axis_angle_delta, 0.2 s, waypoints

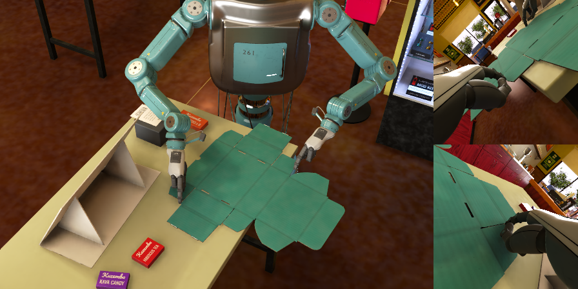R 652 -283 -4, 18 -1 -98, 98 -8 18, 0, tips 33 78 94, 28 110 121, 6 40 64. L 520 162 -13, 25 -19 -95, -76 56 -32, 0, tips 33 -78 94, 28 -111 121, 5 -40 64. Base. Camera 1827 -128 1385, -71 -2 -71, -2 100 -1

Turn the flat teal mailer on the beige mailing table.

right position: -3.7 -0.2 0.1; rotation: 0.04 0.89 0.45 3.4; thumb: 0.0 0.0 0.0; index: 0.0 -0.4 0.1; middle: 0.0 0.0 0.0
left position: 0.4 1.3 -0.3; rotation: 0.79 0.13 0.60 0.7; thumb: 0.0 0.0 0.0; index: 0.0 0.3 0.1; middle: 0.0 0.0 0.0
base: 0.0 0.0 0.0
